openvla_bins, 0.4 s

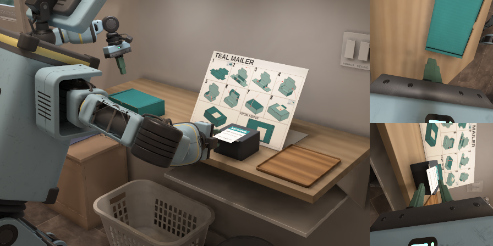R 101 49 1559, 50 -5 86, 14 -98 -14, 35. L -270 -226 2096, 22 93 28, -73 35 -58, 0. Base. Camera 738, -2 -92 -38

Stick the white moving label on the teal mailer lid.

128 137 134 147 130 117 80 128 128 128 128 128 128 0 128 128 128
